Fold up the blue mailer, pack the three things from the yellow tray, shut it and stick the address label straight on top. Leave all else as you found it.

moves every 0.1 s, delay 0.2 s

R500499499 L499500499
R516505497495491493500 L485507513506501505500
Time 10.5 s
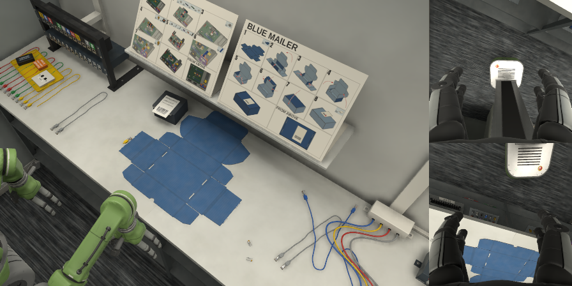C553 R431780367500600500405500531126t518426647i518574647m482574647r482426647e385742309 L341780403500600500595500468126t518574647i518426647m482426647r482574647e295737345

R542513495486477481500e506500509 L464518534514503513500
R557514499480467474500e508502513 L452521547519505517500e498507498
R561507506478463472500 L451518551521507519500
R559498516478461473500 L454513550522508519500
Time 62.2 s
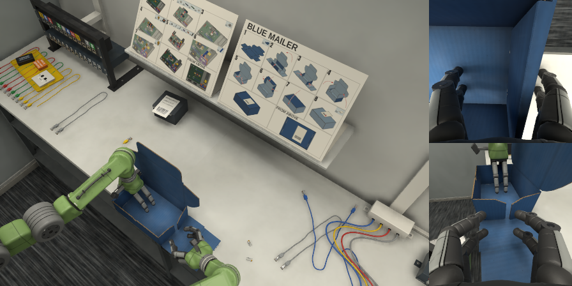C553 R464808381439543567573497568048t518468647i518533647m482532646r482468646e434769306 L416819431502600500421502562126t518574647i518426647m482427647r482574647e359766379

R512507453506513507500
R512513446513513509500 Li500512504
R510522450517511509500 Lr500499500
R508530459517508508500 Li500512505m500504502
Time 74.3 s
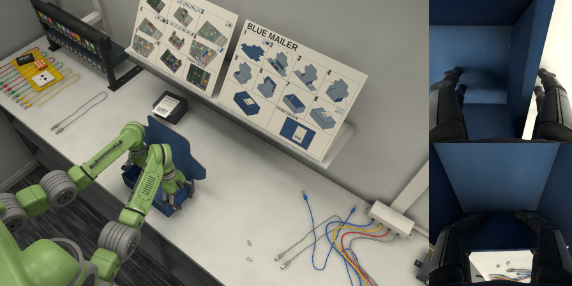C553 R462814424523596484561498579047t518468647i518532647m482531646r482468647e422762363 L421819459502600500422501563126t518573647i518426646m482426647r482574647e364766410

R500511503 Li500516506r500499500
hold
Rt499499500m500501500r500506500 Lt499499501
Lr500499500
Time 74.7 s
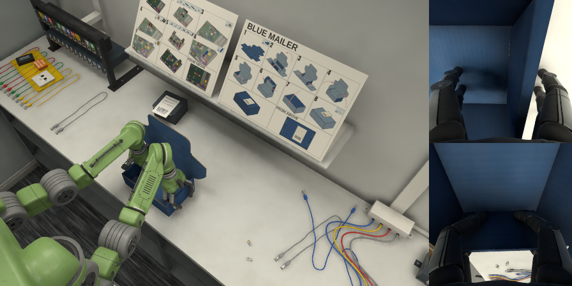C553 R462814425523596484561499579047t518468647i518532647m482531646r482468647e422762364 L421820460502600500422501563126t518573647i518426647m482426646r482574647e364766411

hold
Li500515505
hold
Rm500501501
R501502502502500503500 L501498504500500500500r500499500
R500501499508500513500 L500485504r500500499
R499496496511501519500 L498472504t500500499i500510503m500501501r500501500
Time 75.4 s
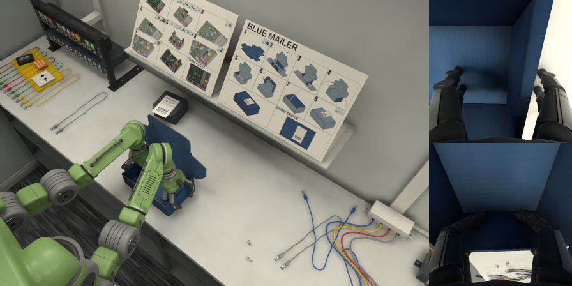C553 R462814425522596485561499579047t518468647i518532647m482532647r482469647e422762364 L421819460502600499422502563126t518573647i518427648m482427647r482574646e364766411

R500476493512501517500i500501500r500499500 L495461499t501501499i500493497m500498499r500501500
R501459492511501513500t501500500i500502500r500495500 L494454494t501502499i500487495m500497499
R502454493509500512500m500499499 L492450492
R507459491509498510500r500496500e512487494 L487455497500493500500t500495500i500496497m500502499r500495500
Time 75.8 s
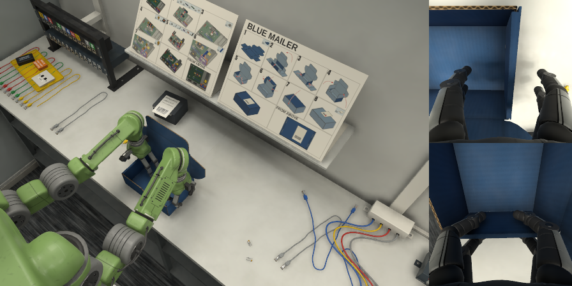C553 R462808425498600502562500579046t518468647i518530647m482533647r482473647e426760357 L421807462502600499422502563120t518573647i518437651m482428648r482574646e363761411

R522473478510494502500e509508483 L473473512501473499500t500489500i500506498m500509499r500490500
R535486464512490494500 L460488523502456499500t500487500i500511499m500511499r500488500
R539490457513489491500r500499500 L453494526503449498500t500495501i500502501m500502501r500497501
R539489455513489491500 L451492525504449497500t500487502i500520503m500520503r500479503
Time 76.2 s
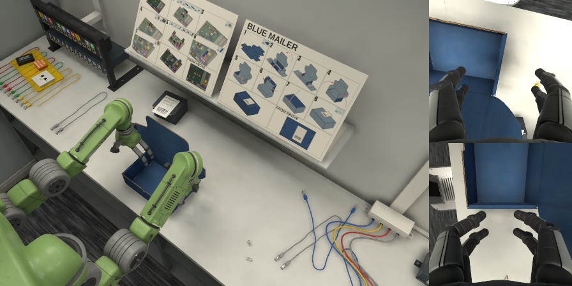C553 R468793418489598516557492582048t518468647i518532647m482532646r482469647e429755352 L412792464503600502409502540117t518566647i518433647m482433647r482567647e360751410

R539490454512488491500 L450493524503452497500t500503500i500503500m500504500r500497500
R540490455513488491500 L449494524503455497500t500501499i500501499m500502499
R541491457513488491500 L449495524504458497500t500503498i500495498m500495498r500505498
R540491457512488491500 L449494524504460497500t500484501i500522500m500522500r500477500
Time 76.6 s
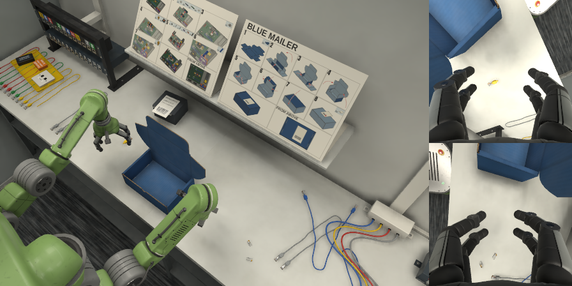C553 R485788399498594535539469586048t518468647i518532647m482532646r482468647e429762339 L392788476504600509405507468098t518559648i518445648m482445648r482554648e349750410

R540490457513489490500 L447493523504461497500t500498499i500499499m500499499r500502499
R540490457513489490500 L446493521505459496500i500496499m500496499r500505499
R540490456513489491500 L443493520506455495500t500508499
R534491462511490492500 L442493518506451494500
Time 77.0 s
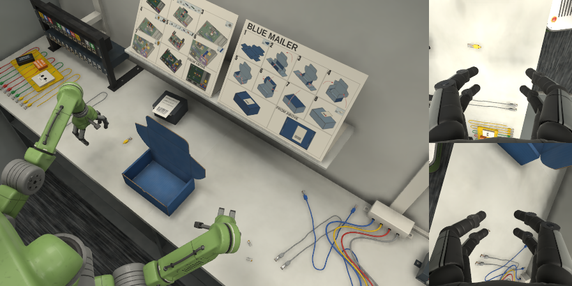C553 R501784383502586551521450584048t518468647i518532647m482532646r482468647e434765330 L372786485502599515435513425083t518552648i518453648m482453648r482546648e340749409

R519495478506494495500 L441493518507448493500
R505499493 L440494517508447493500
L438494516509447492500
Re501509501 L437493516509448492500e486519513
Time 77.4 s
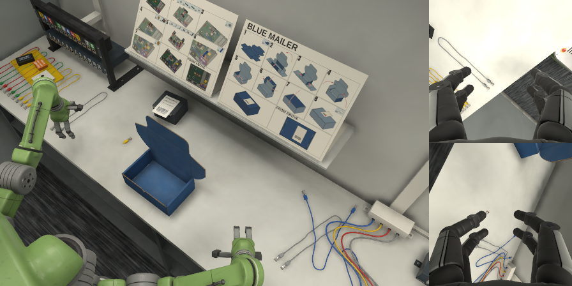C553 R515780368502577564504436576048t518468647i518532647m482532646r482468647e443764324 L344782495496597525513525404104t518560647i518440647m482440647r482560647e332751410

L438493514509452492500e485517515
L440493513509455493500e484504510
L440493512510458493500
L439493511511459493500
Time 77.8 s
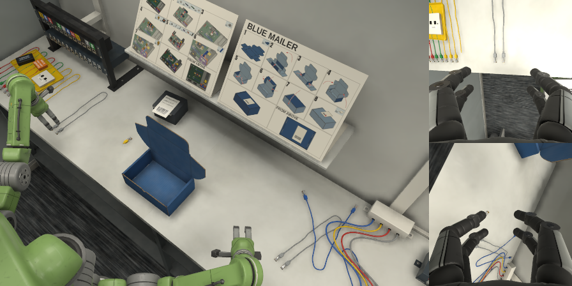C553 R515780368503577564504436577048t518468647i518532647m482532646r482468647e444765324 L320780502488595530572529437104t518560647i518440647m482440647r482560647e325756414

L439493509512459493500
L439493509513459493500
L438494508513458493500
L438493507514458493500
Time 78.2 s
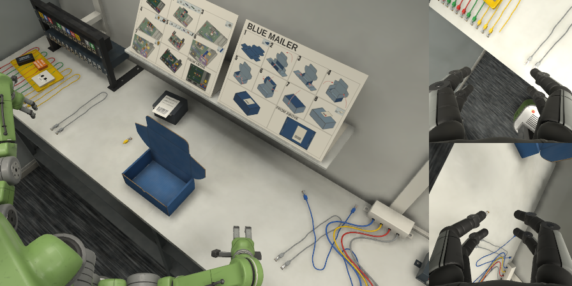C553 R515780368503577564504436577048t518468647i518532647m482532646r482468647e444765324 L290776507477591534597522505104t518560647i518440647m482440646r482560647e318754417

L438493505516456494500
L446494503515460495500
L470496501509477498500
L491498500
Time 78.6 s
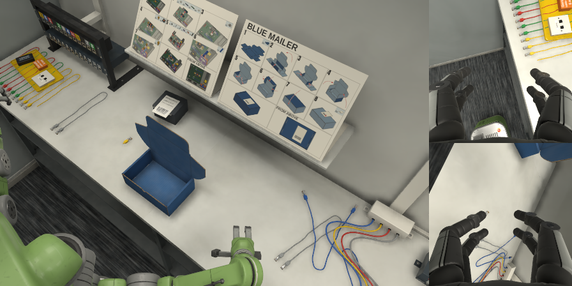C553 R515780369503577564504436577048t518468647i518532647m482532646r482468647e444765324 L263774510465587534575505566104t518560647i518440647m482440646r482560647e309750422

hold
hold
hold
hold
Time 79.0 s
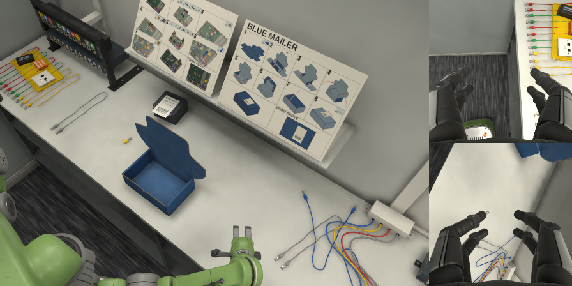C553 R515780369503577564504436577048t518468647i518532647m482532646r482468647e444765324 L258773511461586534566500575104t518560647i518440647m482440646r482560647e307750423

R499499498 L499499498
R499498497 L499498498
L499498498
hold
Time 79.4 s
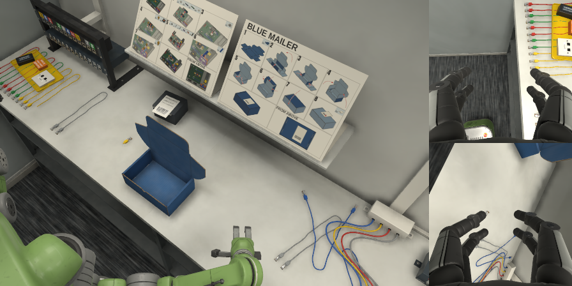C553 R515780368503577564504436577048t518468647i518532647m482532646r482468647e444765324 L258773511461586534566500575104t518560647i518440647m482440646r482560647e307750423

hold
hold
B500503498
B500509495
B501517490
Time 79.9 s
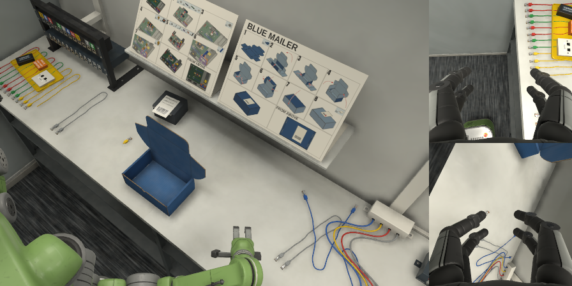C553 R515780368503577564504436577048t518468647i518532647m482532646r482468647e444764324 L258773510461586534566501575104t518560647i518440647m482440646r482560647e307750423

B501526484
B501534480
B501541476
B502547472
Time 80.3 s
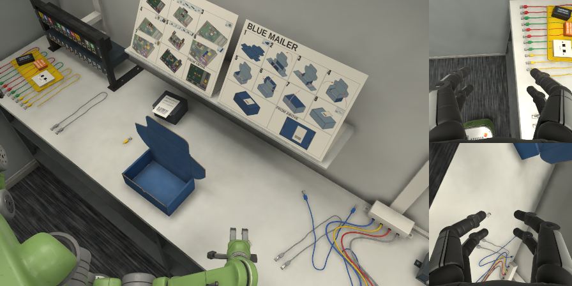C553 R512781367504577564506436577048t518468647i518532647m482532646r482468647e438764325 L259772515462585535568500573104t518560647i518440647m482440646r482560647e304750428

B503552468
B503556466
B503559465
B503562463
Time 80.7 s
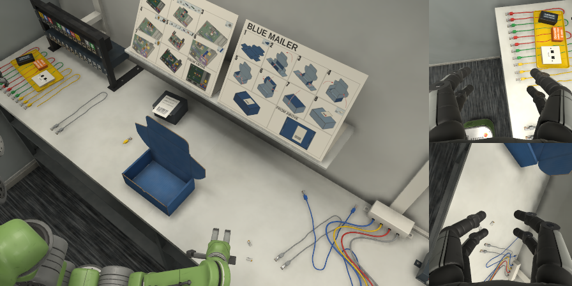C553 R499780366509577563511436576048t518468647i518532647m482532646r482468647e421764330 L257773533465586538574500568104t518560647i518440647m482440646r482560647e296750444

B503563462
B503563462
B503562463
B503559465
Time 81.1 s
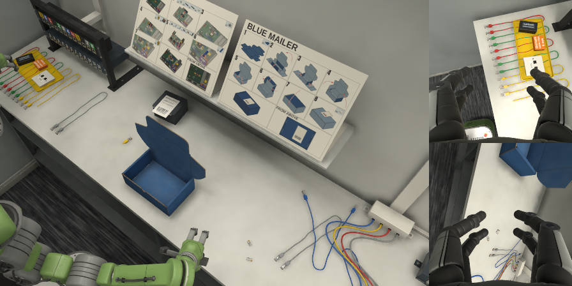C553 R478780366517577562521436574048t518468647i518532647m482532646r482468647e399764339 L259773562470586542581501558104t518560647i518440647m482440646r482560647e287750465

B503555467
B502551469
B502546472
B502540476
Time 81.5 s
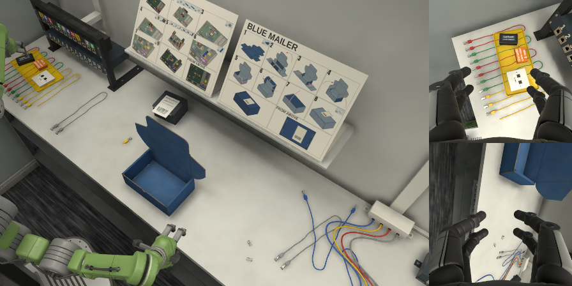C553 R460780369523577559529436572048t518468647i518532647m482532646r482468647e379764350 L264773587474586545587501549104t518560647i518440647m482440646r482560647e281749488

L500498497 B501532481
R501501498 B500525485
B500517490
B501509495
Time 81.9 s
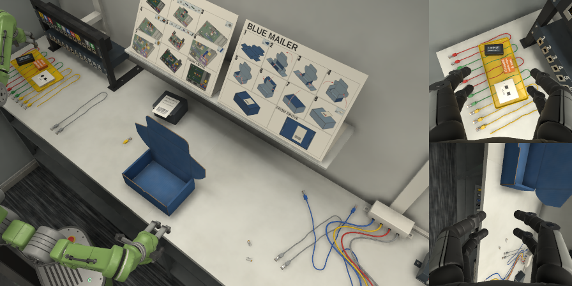C553 R448780371528577557534436569048t518468647i518532647m482532646r482468647e366764358 L268773603478586546591501542104t518560647i518440647m482440646r482560647e279750503

hold
hold
hold
hold
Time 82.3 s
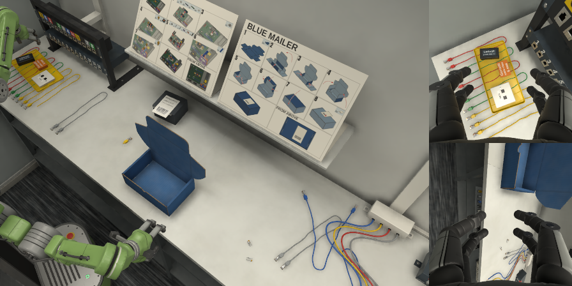C553 R445780372529577557535436568048t518468647i518532647m482532646r482468647e362764361 L270773607479586547591501541104t518560647i518440647m482440646r482560647e278750507

hold
hold
Re501505500
hold
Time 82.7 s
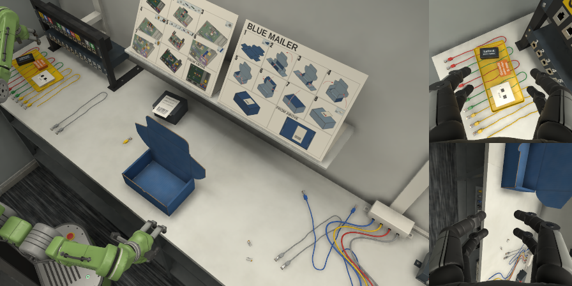C553 R446780372529577557535436568048t518468647i518532647m482532646r482468647e362764361 L270773607479586547591501541104t518560647i518440647m482440646r482560647e278750507

hold
L487516511501499500500t500496500i500503500m500504500r500497500
L474533524501497500500t500494500i500507501m500507501r500493501
L469540531501496500500t500484500i500521501m500521501r500479501
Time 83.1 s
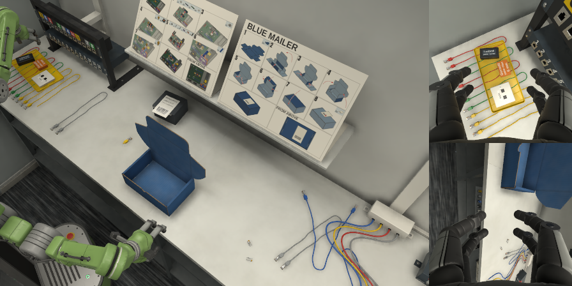C553 R446780372529577557535436568048t518468647i518532647m482532646r482468647e363765361 L270773607479586547591501541104t518560647i518440647m482440646r482560647e278750507

L469539531502497501500t500499500i500503500m500503500r500497500
L469539530502497501500t500491500i500515500m500516500r500484500
L469539529502497500500t500507500i500491499m500490499r500509499
L470538529502497500500i500492499
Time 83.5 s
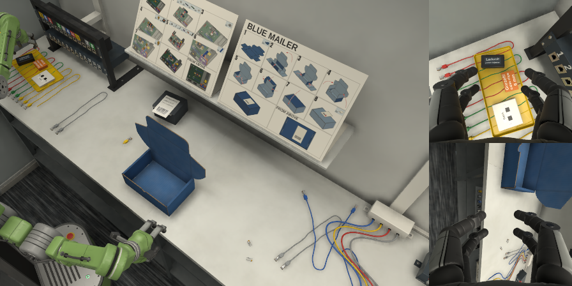C553 R446780372529577557535436568048t518468647i518532647m482532646r482468647e363765361 L260786618476585546589500545082t518550647i518452648m482452647r482549648e274752515

L472535526502497501500
L482521516
L494507505
L499499499502500500500
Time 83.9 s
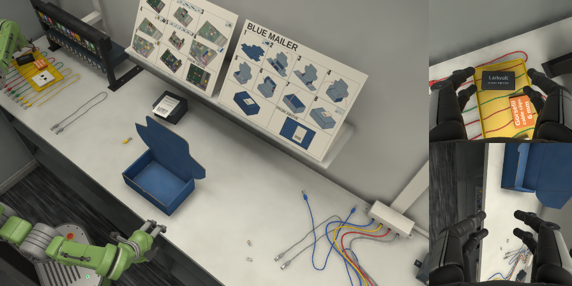C553 R446780372529577557535436568048t518468647i518532647m482532646r482468647e363765361 L246805632473585546587501550093t518555647i518446647m482446647r482554647e269750526

L500498498
hold
L499501500
L500511500
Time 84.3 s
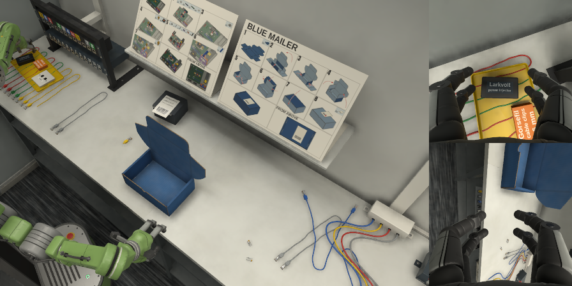C553 R446780372529577557535436568048t518468647i518532647m482532646r482468647e363765361 L244807633473584547587500550095t518556647i518444646m482444647r482555647e268750527

L500520500t500496500i500503500m500503500r500497500
L500518500t500491500i500509500m500509500r500492500
L500511500t500498499i500503500m500502500r500498500
L500504499t500495500i500508501m500507501r500493501
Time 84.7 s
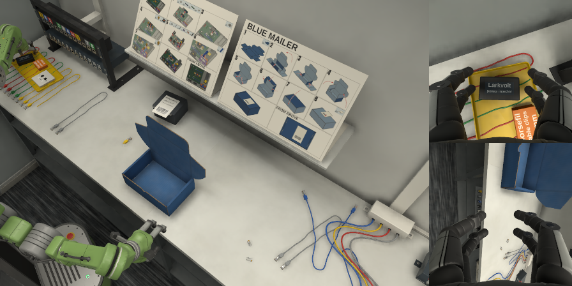C553 R446780372529577557535436568048t518468647i518532647m482532646r482468647e363765361 L244812634473584547587500550095t518555647i518444646m482444647r482555647e268751528

Lt500501500i500503500m500499500r500497500
Lt500499500i500505500r500495500
Lt500498500i500504500m500499500r500501500
Lt500496500r500502500
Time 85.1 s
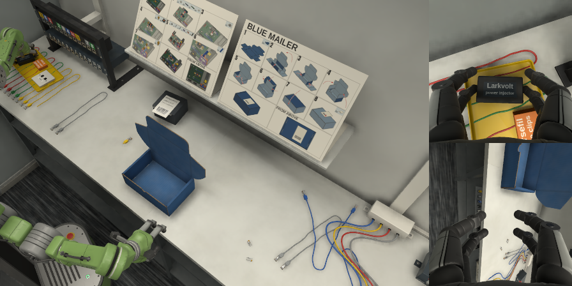C553 R446780372529577557535436568048t518468647i518532647m482532646r482468647e363765361 L244815634473584547587500550081t518549647i518452647m482450647r482549647e268752528

L500498499
L499495498t500497500m500500499
L498490498t500498500i500506500m500507500r500493500
L498485498t500501500i500500499m500502500r500499500
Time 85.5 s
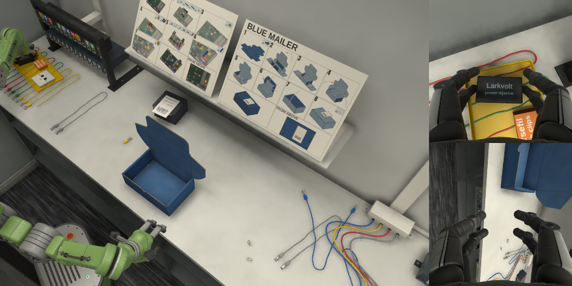C553 R446780372529577557535436568048t518468647i518532647m482532646r482468647e363765361 L244815634473584547587500550075t518547647i518455647m482448647r482550647e268752528

L499481499t500499500i500499500m500506501r500496500
L500486498i500504500m500507501r500495500
Lt500493500i500513499m500514500r500487500
Lt500489499i500519498m500519499r500481499
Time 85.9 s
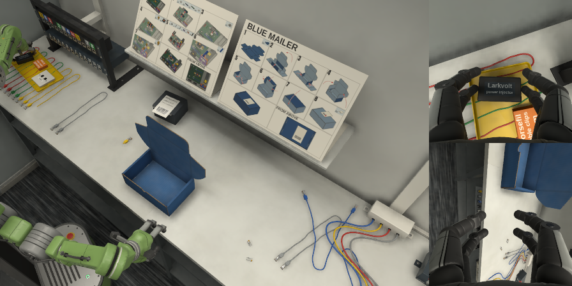C553 R446780372529577557535436569048t518468647i518532647m482532646r482468647e363765361 L244811634473584547587500550071t518546647i518458647m482450647r482549647e268751527

Lt500491499
Lt500505500i500488501m500504500r500496500
Lm500505499r500495499
L499497499m500506499
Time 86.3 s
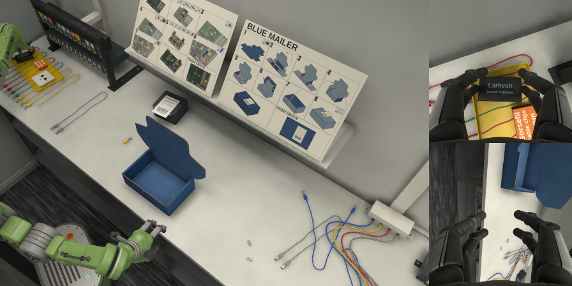C553 R446780372529577557535436568048t518468647i518532647m482532646r482468647e363765361 L244809634473584547587500550051t518538646i518470646m482452647r482548647e268750527

Lm500507499r500493499
Lm500508500r500492500
Lm500508500r500491500
Lm500509500
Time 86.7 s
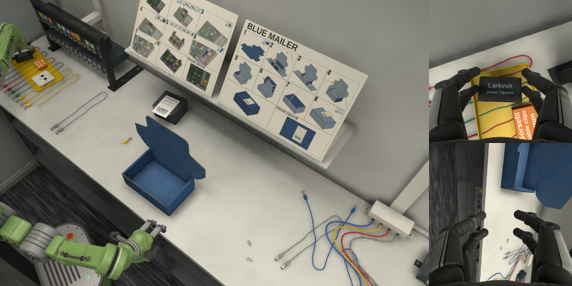C553 R446780372529577557535436569048t518468647i518532647m482532646r482468647e363765361 L244808634473584547587500550072t518544647i518456647m482452646r482549646e268750527

Lm500510500r500490500
L499481498500508500500m500511500r500489500
L498451498500523500500r500488500
L500445496500531500500m500512500
L503468493500529500500m500513500r500487500
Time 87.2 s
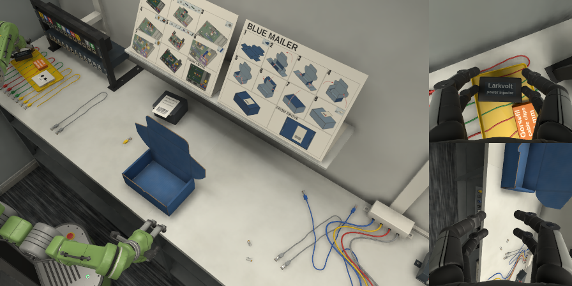C553 R446780372529577557535436569048t518468647i518532647m482532646r482468647e363765361 L244803634477584549591500542073t518545647i518456647m482452646r482548646e268750527

L508491490500526500500m500514500r500486500
L515498487500525500500
L522499481500524500500m500515500r500485500
L528498476500524499500r500484500
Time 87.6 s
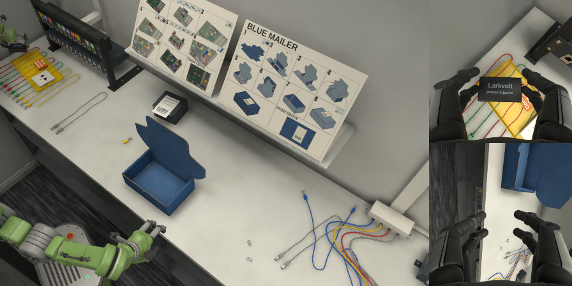C553 R445780372529577557535436568048t518468647i518532647m482532646r482468647e363765361 L247792631499584555600501501073t518545647i518456647m482452646r482548646e263748522

L534498470499523499500m500516499r500484499
L540497466499523500500m500517499r500483499
L545498462500523500500m500518499r500483499
L549499459500522499500r500482499
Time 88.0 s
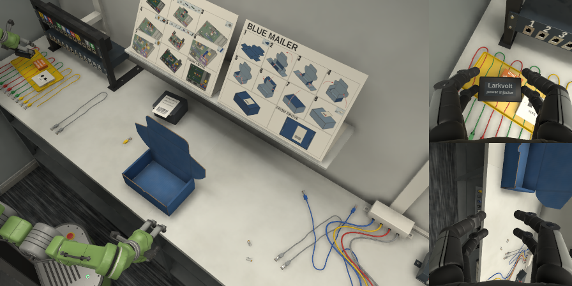C553 R446780372529577557535436569048t518468647i518532647m482532646r482468647e363765361 L258792622516584552596500471073t518545647i518456647m482452647r482548647e263753515

L554499456499521499500m500519499
L557499454499521500500m500520499r500481499
L560499451499521500500m500520498r500480498
L562499448499520499500m500521498
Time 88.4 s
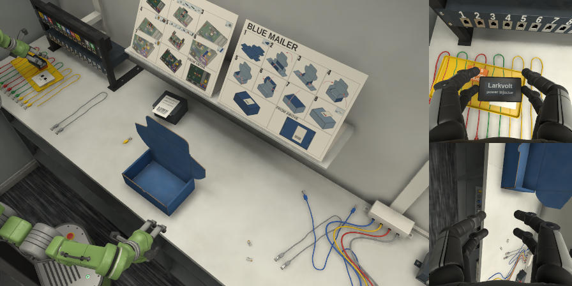C553 R446780372529577557535436569048t518468647i518532647m482532646r482468647e363765361 L283791602533584544579501439073t518545647i518456647m482452647r482548647e269759502

L564499446499520499500m500522498r500479498
L565499445498520499500
L565500444498519500500m500523498r500478498
L567500443499519500500
